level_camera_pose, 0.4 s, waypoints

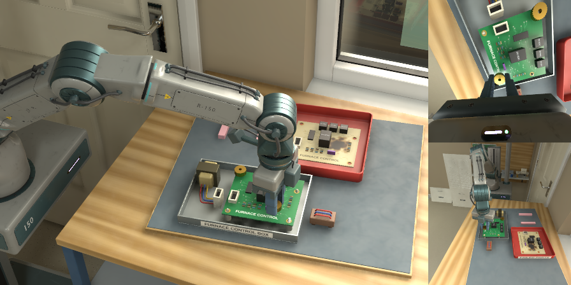R 67 1044 973, -1 100 0, 47 1 88, 22. Base. Camera 1122, -3 67 74, 100 5 0
R517761493499600500547501588022 B500500500

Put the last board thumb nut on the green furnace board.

R524763491500600500509500600017
